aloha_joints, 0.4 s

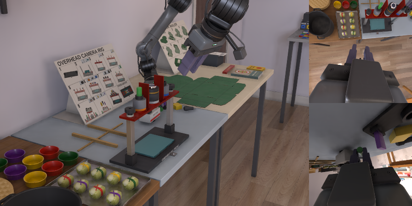R joints 31 31 -80 31 -52 34 156, 319 -284 817, -14 64 -76, -98 -22 0, 16. L joints 42 100 -69 116 -35 16 55, 376 422 1195, 33 -46 -83, -81 -58 0, 25. Torso joints 697. Base. Camera 638 1401 1480, -16 -92 -35, -98 17 0
[0.729, 1.746, -1.203, 2.028, -0.614, 0.281, 0.959, 0.27, 0.547, 0.537, -1.397, 0.536, -0.899, 0.586, 2.728, 0.17, 0.697, 0.000, 0.000, 0.000]

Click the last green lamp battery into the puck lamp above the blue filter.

[0.728, 1.746, -1.204, 2.029, -0.613, 0.280, 0.959, 0.27, 0.654, 0.715, -1.399, 1.054, -1.060, 0.138, 2.591, 0.09, 0.697, 0.000, 0.000, 0.000]
